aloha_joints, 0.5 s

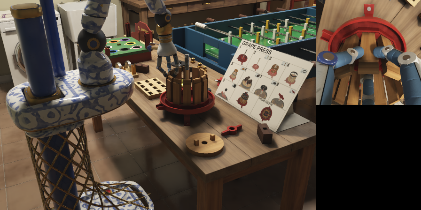R joints 13 15 8 136 -14 27 8, 383 -47 165, 5 -8 -100, 100 -1 5, 22, tips 0 -17 146, 14 9 146, -20 11 149. Torso joints 581. Base. Camera -315 -1265 707, 41 79 -45, 88 -48 -4
[0.226, 0.255, 0.148, 2.370, -0.246, 0.474, 0.145, 0.15, 0.000, -0.017, 0.146, 0.014, 0.009, 0.146, -0.020, 0.011, 0.149, 0.581, 0.000, 0.000, 0.000]

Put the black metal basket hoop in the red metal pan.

[0.233, 0.235, 0.155, 2.367, -0.233, 0.496, 0.131, 0.28, 0.000, -0.027, 0.146, 0.023, 0.014, 0.146, -0.026, 0.015, 0.147, 0.581, 0.000, 0.000, 0.000]
